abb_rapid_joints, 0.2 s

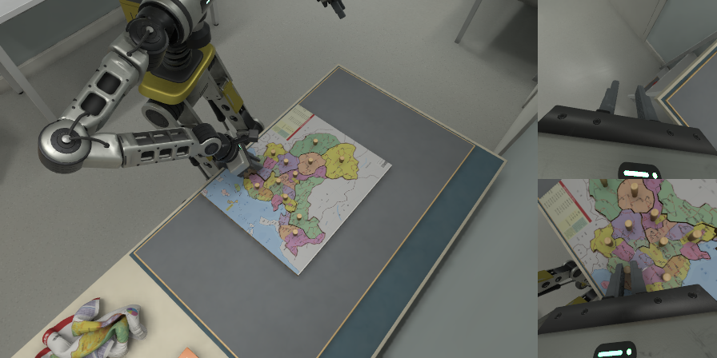R joints 60 93 -94 137 -122 32 11, 325 -253 46, 42 39 -82, 68 -73 0, 12. L joints -7 52 12 139 -143 96 45, 379 361 124, 55 18 -82, 31 -95 0, 30. Torso joints 409. Base. Camera 564 -756 917, -19 47 -86, 93 36 -1
T_ROB_R: MoveAbsJ [59.7,93.0,-93.5,137.1,-122.2,31.9,10.9], vmax, fine, tool0;
T_ROB_R: g_MoveTo 12.0;
T_ROB_L: MoveAbsJ [-6.7,51.8,11.6,138.9,-143.1,96.1,45.2], vmax, fine, tool0;
T_ROB_L: g_MoveTo 29.9;
Set_torso [409.2];
Set_base [0.0,0.0,0.0];

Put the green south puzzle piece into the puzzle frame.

T_ROB_R: MoveAbsJ [59.6,92.7,-93.6,136.9,-122.6,31.8,11.3], vmax, fine, tool0;
T_ROB_R: g_MoveTo 0.0;
Set_base [0.1,0.0,0.0];
